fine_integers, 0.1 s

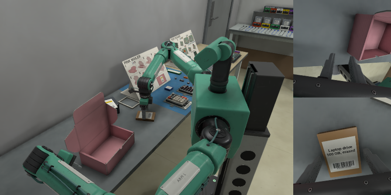R 421 -211 35, 0 -1 -100, 2 -100 1, 90. L 594 364 128, -17 -52 -84, -25 -80 55, 30. Base. Camera 215 869 812, 15 -84 -52, -98 -18 0
42122,-21050,3546,31311,249,-67,9048,59395,36351,12776,25402,-3829,-1199,3017,0,0,0

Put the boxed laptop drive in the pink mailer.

41895,-20980,2181,31324,260,-56,9048,59379,36351,12773,25398,-3828,-1202,3017,7,13,2
